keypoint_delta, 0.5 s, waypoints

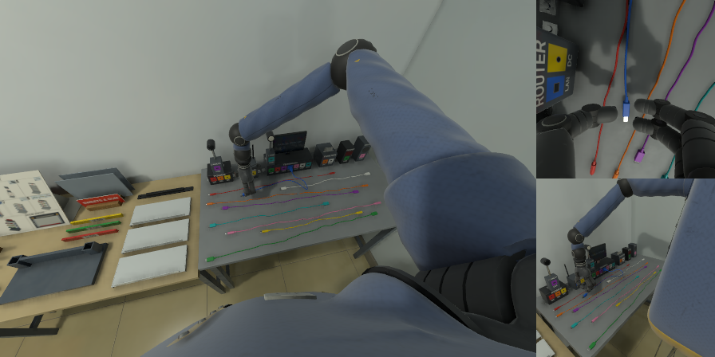R -117 790 580, -2 100 -2, 39 -1 -92, 22, tips 0 -23 159, 15 21 160, -15 22 160. Base. Head -12 50. Camera 1618, 0 77 64, 100 0 0

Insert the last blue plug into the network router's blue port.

R500528494497499502496501511t500499500i500500500m500500500 B500500500
